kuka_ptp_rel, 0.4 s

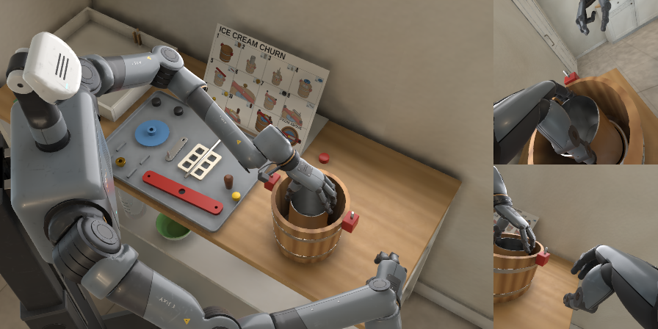R joints 42 41 -26 54 110 -58 -54, 694 -236 242, 5 49 -87, 68 62 38, 39, tips 17 19 124, 26 75 125, 6 75 124, -13 40 67. L joints 49 43 -74 93 35 -37 46, 614 37 183, 4 -9 -100, -84 54 -8, 96, tips 17 13 122, 29 -108 123, 6 -107 125, -17 -101 122. Torso joints 844. Base. Camera 260 -834 1572, 13 59 -79, 97 -23 -2

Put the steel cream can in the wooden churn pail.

R: GRIP(39.3)
L: PTP_REL {A1 -1.25, A2 -1.10, A3 0.04, A4 -1.75, A5 -1.17, A6 1.71, A7 0.08}
L: GRIP(88.9)
L: SET_index({index_x 0.0, index_y -1.0, index_z 0.0})
